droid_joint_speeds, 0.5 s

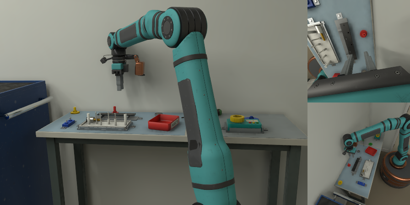R joints -34 13 86 0 81 126, 663 409 143, 0 0 -100, 100 -3 0, 32. Camera -713 104 379, 97 10 -22, 10 -99 -2

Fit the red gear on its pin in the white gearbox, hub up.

[-0.03, 0.12, 0.06, -0.01, -0.18, 0.05, 0.71]
